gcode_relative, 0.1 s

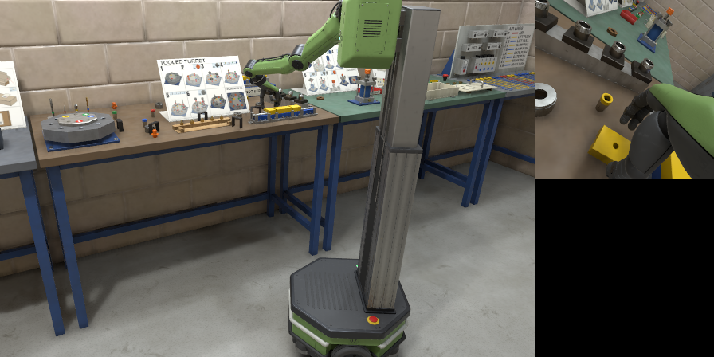R 375 -609 905, -1 -2 -100, -88 -47 2, 56, tips 15 11 124, 23 82 125, 6 82 126, -10 40 66. Base. Camera 338 1553 1472, 2 -91 -41, -100 -3 3

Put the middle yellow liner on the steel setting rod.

G91 G1 X0.5 Y0.4 Z-6.1 A-1.0 B-0.8 C0.2 S46.1
M100 (thumb) 0.0 4.0 0.0
M100 (middle) 0.0 -1.0 -1.0
